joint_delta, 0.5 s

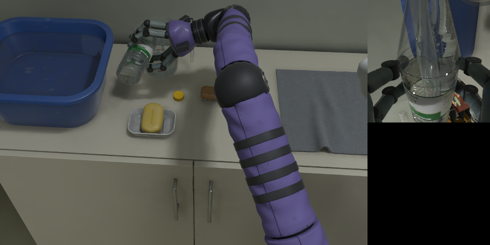R joints 58 49 -33 71 96 89 73, 452 -556 183, 94 11 -32, -33 8 -94, 47, tips 18 -31 146, 18 32 146, -18 35 146, -18 -33 146. Torso joints 394. Camera 244 333 977, 7 -64 -77, -100 -8 -2

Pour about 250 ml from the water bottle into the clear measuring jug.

R503502502491499504518485t500525492i500464488m500466489r500531490
